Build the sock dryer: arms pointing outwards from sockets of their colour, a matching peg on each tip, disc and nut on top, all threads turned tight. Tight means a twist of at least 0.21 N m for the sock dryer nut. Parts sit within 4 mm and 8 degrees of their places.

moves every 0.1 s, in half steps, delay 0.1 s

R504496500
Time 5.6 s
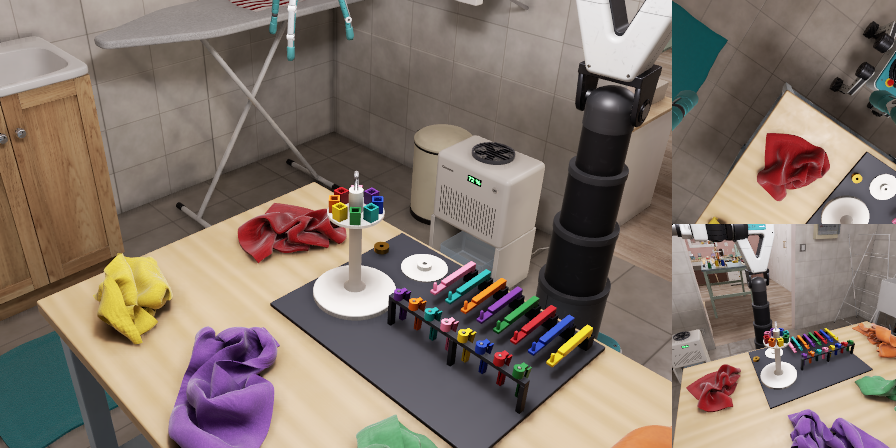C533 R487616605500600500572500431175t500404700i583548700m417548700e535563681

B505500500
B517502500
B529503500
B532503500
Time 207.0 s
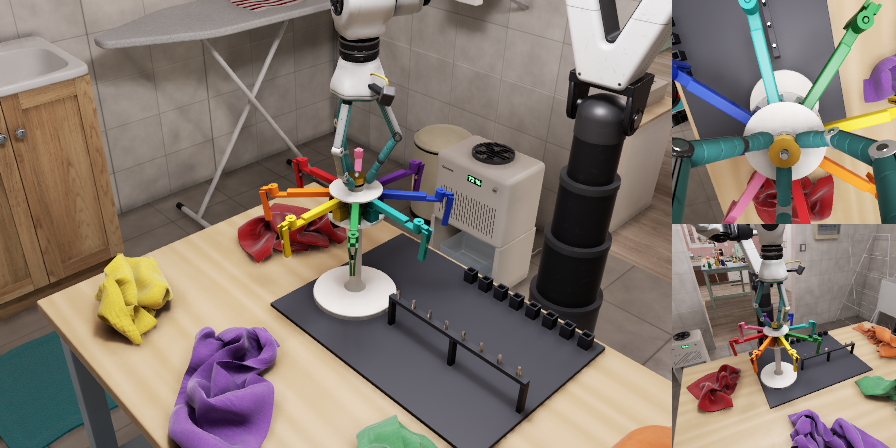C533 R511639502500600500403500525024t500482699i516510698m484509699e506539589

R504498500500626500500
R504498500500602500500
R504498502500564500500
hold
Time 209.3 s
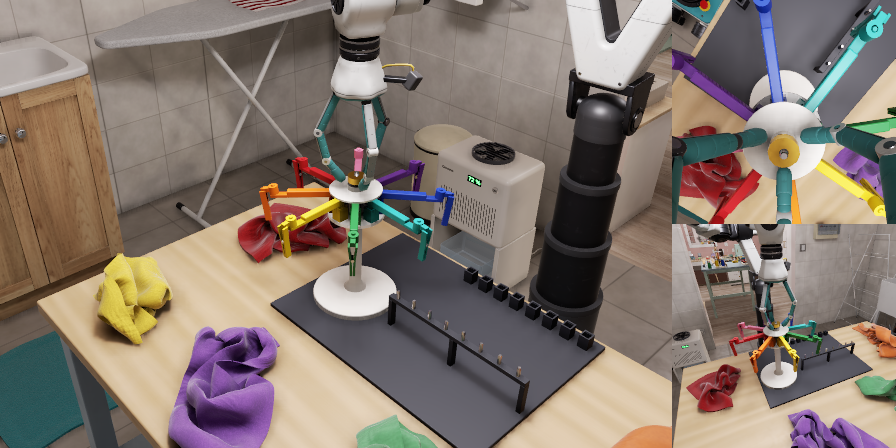C533 R511639502500600500451500413037t500475699i522512699m478513699e505544591

R504496500500354500500
R504498500502352500500e496516504
R502498500502352500500
R504498500500352500500e498510502
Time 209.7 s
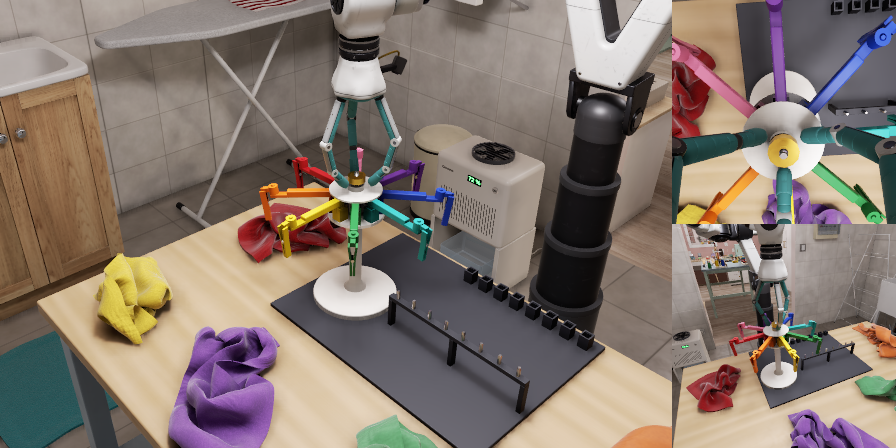C533 R511639502500600500535500406037t500475699i522512699m478513699e504546591

R504498500500352500500
R504496500500352500500
R504496500500354500500e496516504
R502498500500354500500
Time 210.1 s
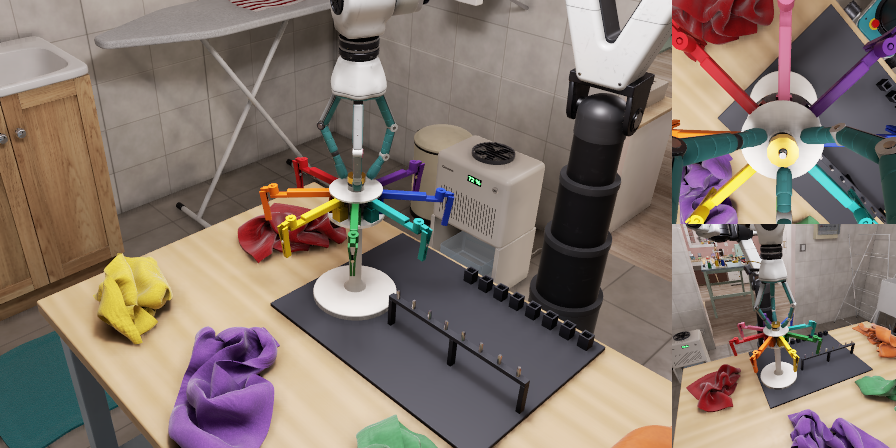C533 R511639502500600500594500466037t500475699i522512699m478513699e504548591

R502498500500354500500e498508504
R502498500500352500500
R504496500500352500500
R504496500500352500500e498512504
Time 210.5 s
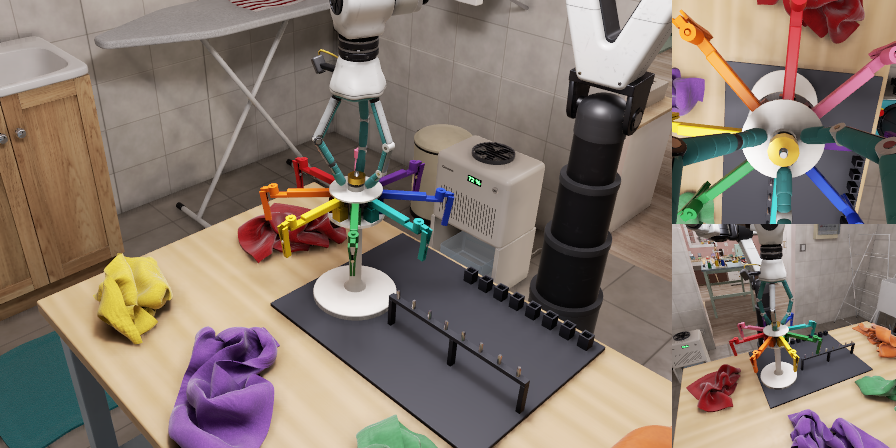C533 R511639502500600500592500540037t500475699i522512699m478513699e503549592

R504498500500354500500
R504498500500358500500e498508506
R504498500500376500500
R502496500500400500500
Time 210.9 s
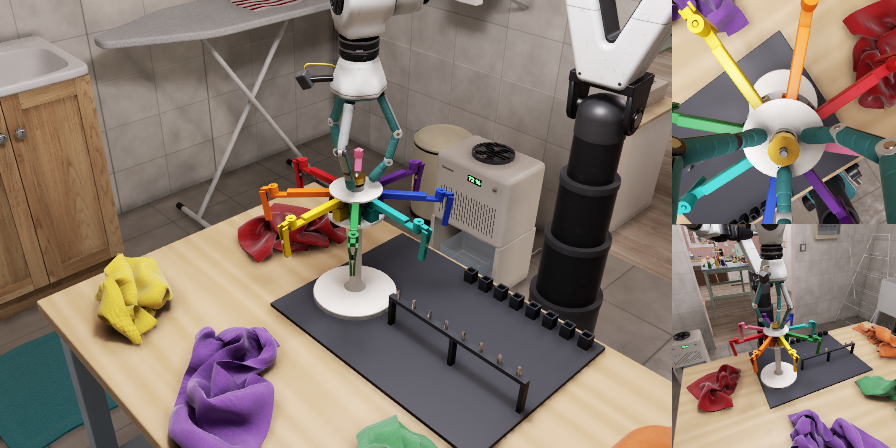C533 R511639502500600500531500595037t500475699i522512699m478513699e503551592

R502498500500436500500
hold
hold
hold
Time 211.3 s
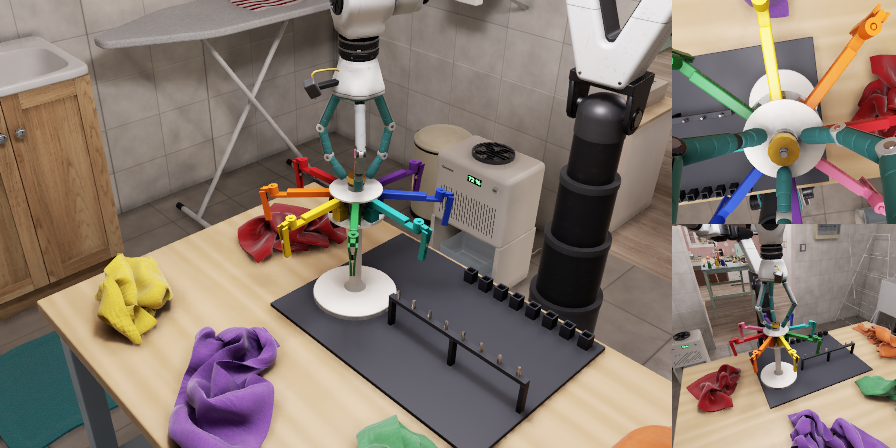C533 R511639502500600500495500600037t500475699i522512699m478513699e503552592

hold
Rt500502500i499500500m502499500
Rt500504500i497498500m503498500
Rm503498500
Rt500504500i497498500m503498500
Rt500504500i497499500m503498500
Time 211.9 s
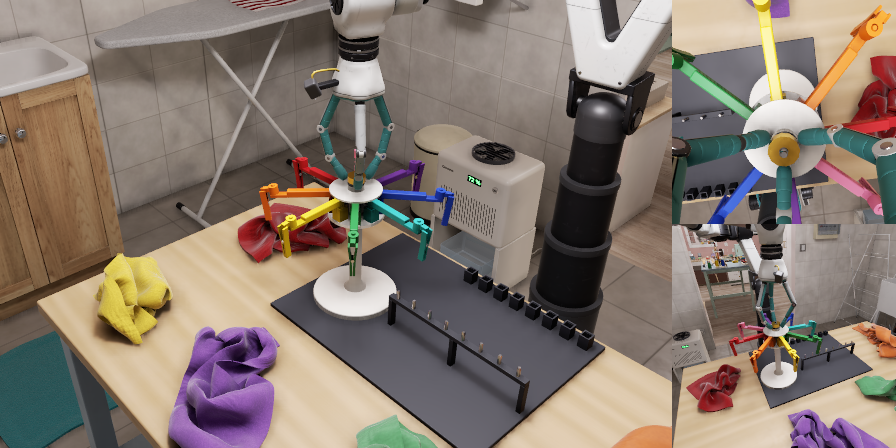C533 R511639502500600500494500600030t500479699i519510699m482511699e503552592

Rt500501500i499500500m501499500
Rt500504498i494497498m506497498
Rt500505498i493496498m507496498
R504498500500504500500i494497498m506497498
R504496500500528500500t500506499i494496498m507496498e502492500
R504496500500558500500t500507498i492496497m508495497
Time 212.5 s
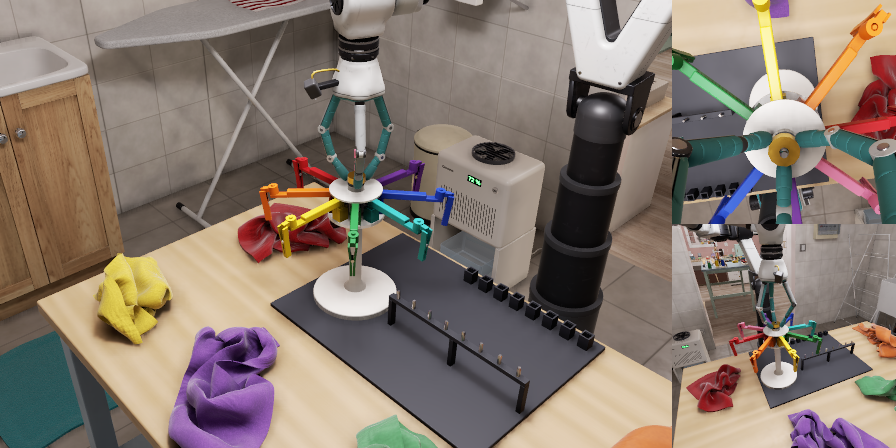C533 R511639502500600500499500600025t500481699i517509698m484510699e503552592

R504496500500596502500
R504498500500622502500e500496504
R504498500500638502500
R504498500500644500500e502488500
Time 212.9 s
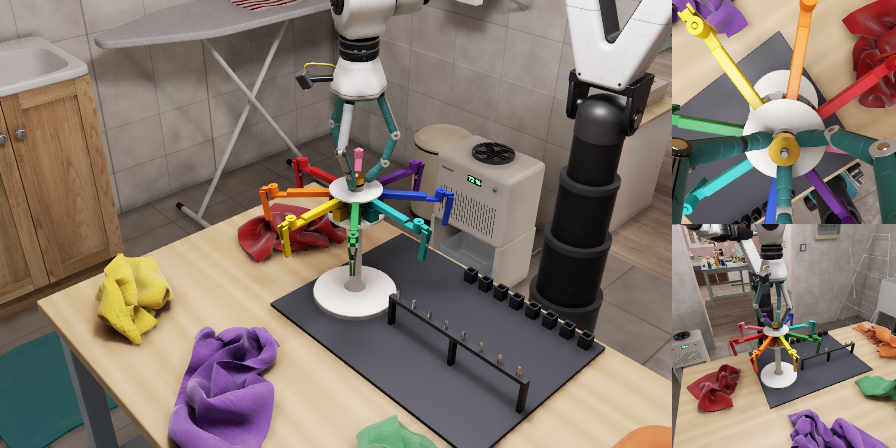C533 R511639502500600500550500587025t500481699i516509698m484509698e503551592

R504498500500646500500
R504496500500648500500
R504498500500648500500e502490500
R504498500500648500500
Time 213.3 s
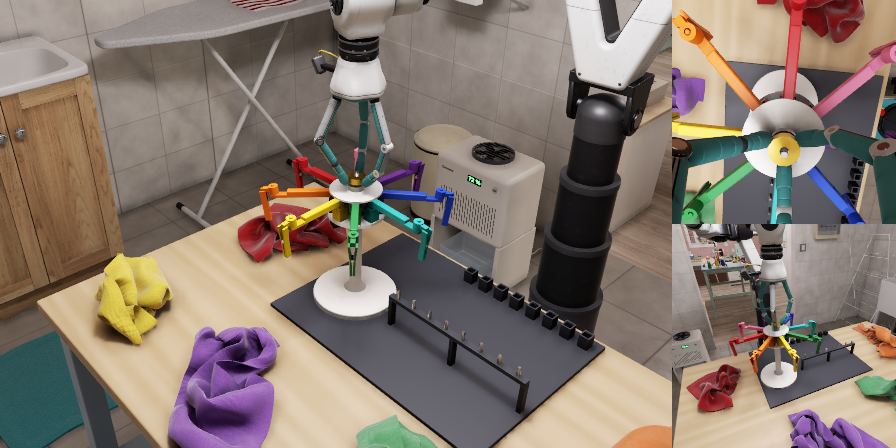C533 R511639502500600500600500508025t500481699i516509698m484509698e503549592

R504498500500648502500
R504498500500648502500e502490500
R504498500500648500500
R504498500500648500500t500507498i491495497m508494497e502490502
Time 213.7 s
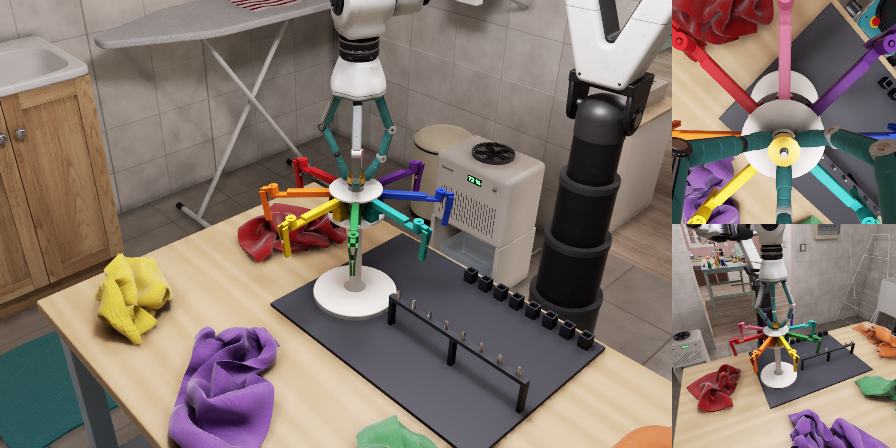C533 R511639502500600500570500429025t500481698i516509698m484509698e504547591

R504496500500648500500
R506496500500648500500t500508498i490495497m509494497e504484496
R506498500500648500500
R506498500500648500500m510494497
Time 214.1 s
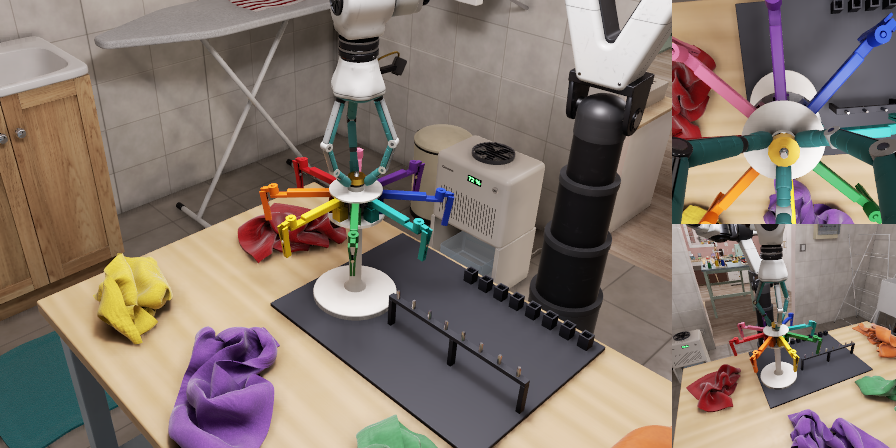C533 R511639502500600500502500400024t500481699i516509698m484509698e504545591

R504498500500646500500t500509497i489494496m512493495e502490502
R504498500500646500500t500510497i489493496m513492495
R504498500500648500500e504484498
R504498500500648502500i488493496
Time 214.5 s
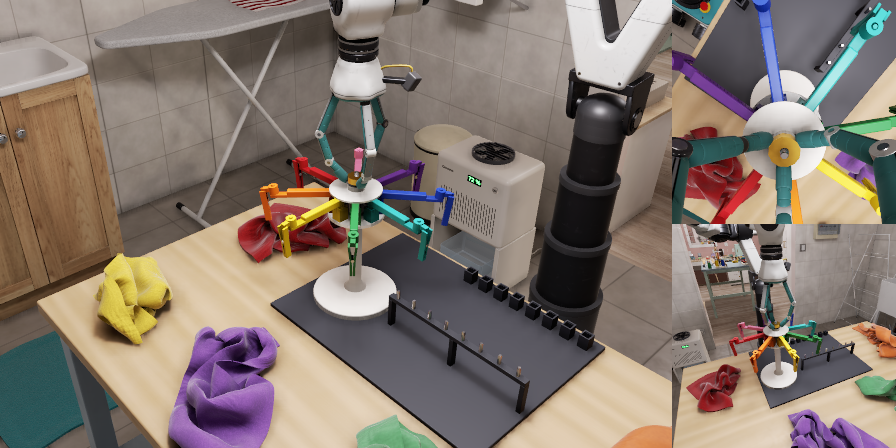C533 R511639502500600500425500434024t500482698i516509698m484509698e505543590

R504496500500648502500
R504498498500648502500e506482498
R504498498500648500500
R504496500500642500500
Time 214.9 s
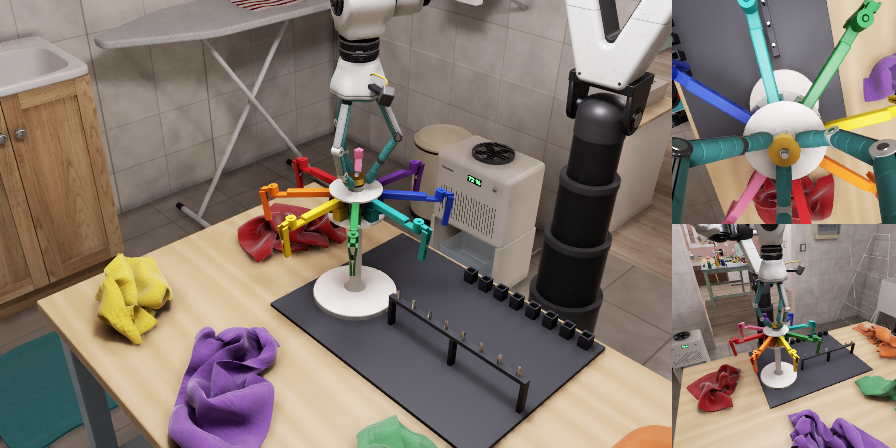C533 R511639502500600500401500515024t500482698i516509698m484509698e506540589

R504498500500624500500e504486498
R504498500500600500500
R504496500500564502500t500505499i492495498m507495498
hold
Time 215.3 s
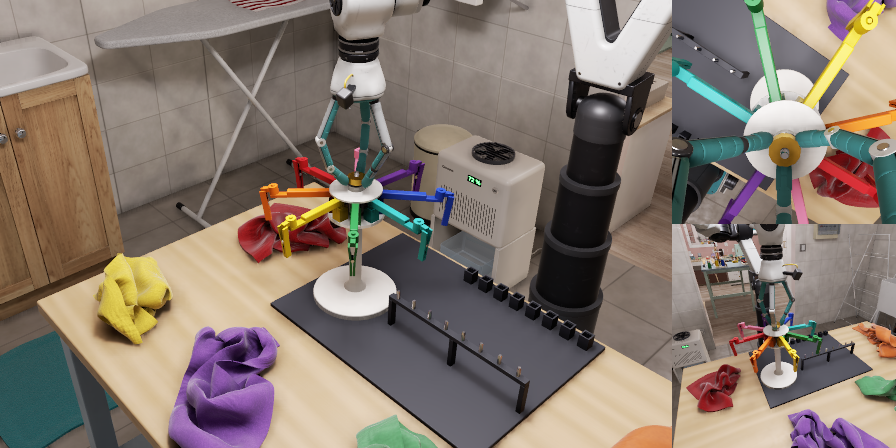C533 R511639502500600500437500577024t500482698i516509698m485509698e507537588

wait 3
Rt500505499i493497498m505496498
Rt500502499i498499499m502499499
Rt500499500i501500500m499500500
R504498500500496500500i501501500m499501500
R502498500500476500500t500498500i502501500m498501500
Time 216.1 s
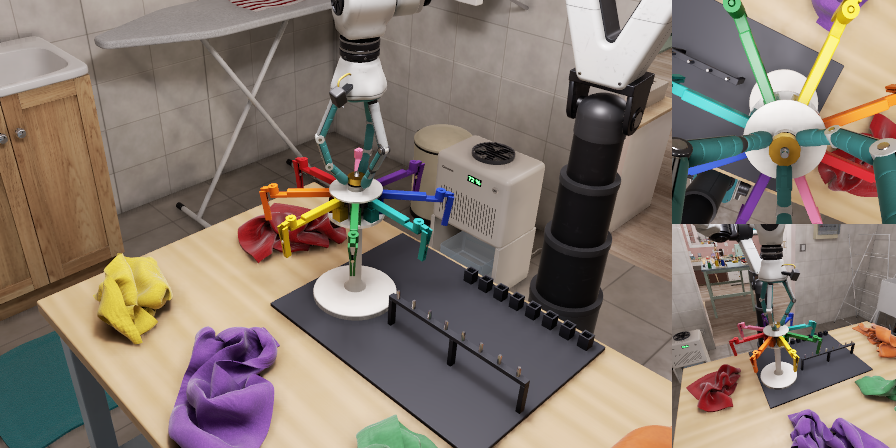C533 R511639502500600500440500580026t500480699i518509699m484510699e507536588

R502498500500448500500t500497500i502501500m498501500
R502498500500416500500t500497500i502501500m498501500e496512506
R504498500500390500500t500497500i502501500m497502500
R504496500500376500500i502502500
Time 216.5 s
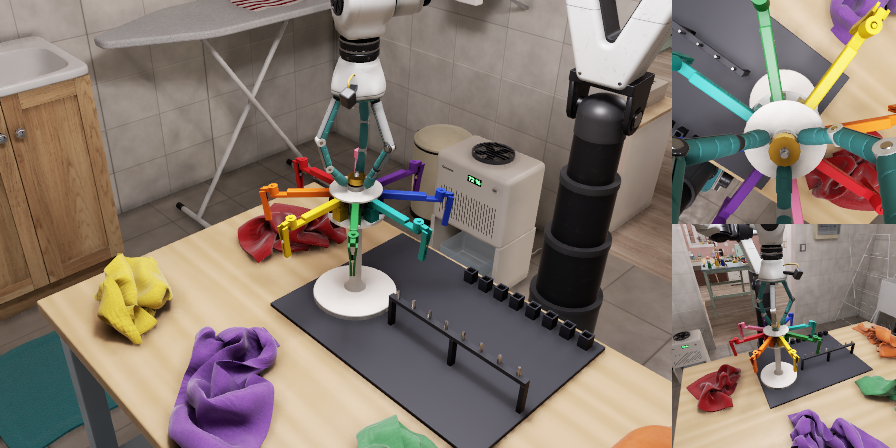C533 R511639502500600500422500562032t500477699i520511699m482511699e507538589

R504496500500368500500t500498501m498501501e493518508
R502498500500366500500i501501501
R502498500500364500500m499500501
R504498498500366500500e494518506
